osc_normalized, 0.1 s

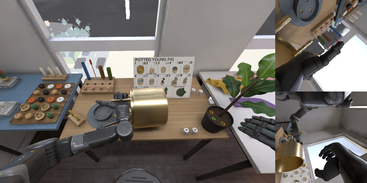R 268 -351 312, 75 51 -42, -15 75 64, 39, tips 14 20 124, 21 74 125, 4 74 126, -12 74 121, -28 76 109. L 489 135 262, 75 15 65, -61 -24 76, 0, tips 112 -48 60, 20 -42 64, 5 -40 64, -2 -28 57, -25 -39 71. Base. Head 3 46. Camera 83 3 684, 67 4 -74, 5 -100 0

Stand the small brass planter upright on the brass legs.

[0.000, 0.000, 0.000, 0.000, 0.000, 0.000, 0.17, 0.000, 0.000, 0.000, 0.000, 0.000, 0.000, 0.000, 0.000, 0.000, 0.000, 0.000, 0.000, 0.000, 0.000, 0.000, -0.001, 0.024, -0.023, -0.028, -0.003, 0.000, 1.00, 0.000, 0.000, 0.000, 0.000, 0.000, 0.000, 0.000, 0.000, 0.000, 0.000, 0.000, 0.000, 0.000, 0.000, 0.000, 0.000, 0.000, 0.000, 0.000, 0.000]
